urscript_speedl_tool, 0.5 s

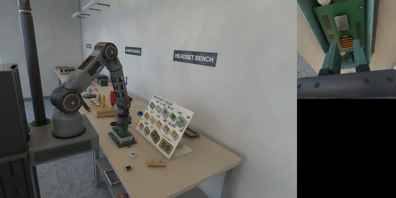R -141 543 1044, 0 100 0, 85 0 52, 26. Base. Camera 610, 1 29 96, 100 -5 0

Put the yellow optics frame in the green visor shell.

speedl(in_tool([0.000, -0.001, -0.047, 0.00, 0.00, 0.00]), a=5)
rq_move(185)
set_base([0.000, 0.000, 0.000])
